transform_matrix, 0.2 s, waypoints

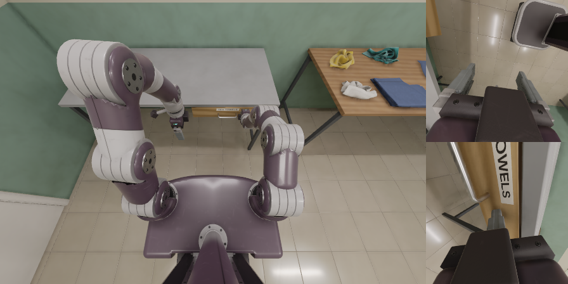R 663 -211 728, 82 -3 -58, 58 1 82, 0. L 388 151 944, 0 0 -100, -100 1 0, 94. Base. Head 0 62. Camera 6 1 1527, 47 0 -88, 0 -100 0
right matrix: 0.018 0.579 0.815 0.663 1.000 0.009 -0.029 -0.211 -0.024 0.815 -0.579 0.728; gripper: 0.000
left matrix: -0.007 -1.000 0.004 0.388 -1.000 0.007 -0.005 0.151 0.005 -0.004 -1.000 0.944; gripper: 0.094
base: 0.000 0.000 0.000
head: 0.001 1.083

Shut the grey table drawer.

right matrix: 0.027 0.570 0.822 0.668 0.999 0.004 -0.036 -0.213 -0.024 0.822 -0.569 0.730
left matrix: -0.007 -1.000 0.003 0.388 -1.000 0.007 -0.004 0.151 0.004 -0.003 -1.000 0.943
